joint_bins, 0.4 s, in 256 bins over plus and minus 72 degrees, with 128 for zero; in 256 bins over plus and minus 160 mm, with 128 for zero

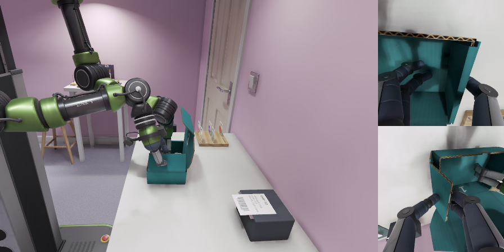R joints -21 -10 111 -29 -91 -65, 458 -113 930, 35 28 -89, -7 96 27, 2, tips 0 -11 145, 12 7 147, -12 9 148. L joints -29 9 75 -39 -101 -64, 471 89 839, 5 4 -100, 5 100 4, 47, tips 0 32 145, 12 -40 144, -12 -24 146. Torso joints 757. Base. Camera 455 -699 1304, 12 91 -39, 99 -10 7

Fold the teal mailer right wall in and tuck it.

138 127 140 135 125 115 66 128 112 128 128 143 128 128 143 128 128 128 128 128 128 128 65 128 128 128 128 128 128 128 128 128 128 128 128 128
